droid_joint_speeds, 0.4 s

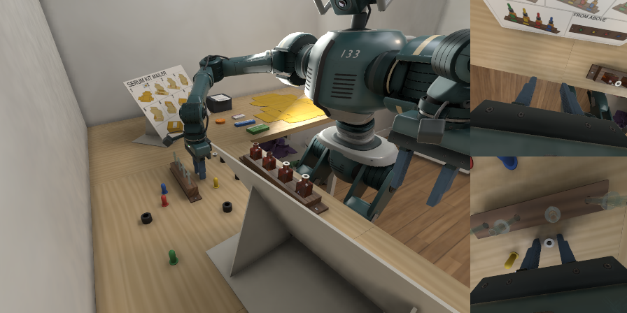R joints 86 33 -102 89 -94 76 -123, 497 -152 15, 1 -1 -100, 0 -100 1, 33. L joints 93 92 -74 132 102 -104 42, 292 362 194, 1 0 -100, 0 -100 0, 47. Torso joints 363. Base. Camera 708 501 454, -41 -77 -49, -87 49 -4

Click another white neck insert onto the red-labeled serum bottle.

[0.00, 0.00, 0.00, 0.00, 0.00, 0.00, 0.00, 0.91, 0.00, 0.00, 0.00, 0.00, 0.00, 0.00, 0.00, 0.57, 0.000, 0.000, 0.000, 0.000]
